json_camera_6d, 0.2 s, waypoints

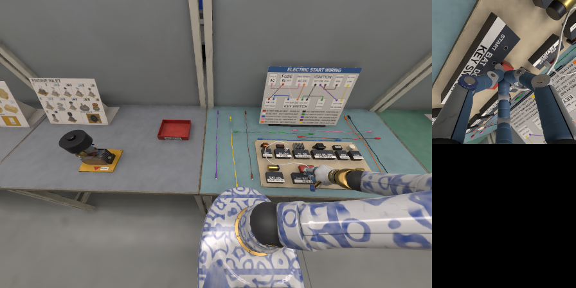R 475 145 739, -7 8 99, -13 -99 7, 1, tips 0 -9 146, 7 4 143, -7 4 144. Base. Head 0 55. Camera 770, 0 -57 -82
{"arm": {"position": [0.475, 0.145, 0.739], "rotation": [-0.989, 0.125, -0.077, -0.130, -0.989, 0.068], "gripper": 0.001, "thumb": [0.000, -0.009, 0.146], "index": [0.007, 0.004, 0.143], "middle": [-0.007, 0.004, 0.144]}, "base": [0.000, 0.000, 0.000], "head": [0.000, 0.960]}

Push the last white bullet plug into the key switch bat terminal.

{"arm": {"position": [0.477, 0.146, 0.743], "rotation": [-0.989, 0.124, -0.075, -0.130, -0.989, 0.068], "gripper": 0.000, "thumb": [0.000, -0.007, 0.146], "index": [-0.003, 0.001, 0.137], "middle": [0.004, 0.001, 0.137]}, "base": [0.000, 0.000, 0.000], "head": [0.000, 0.960]}
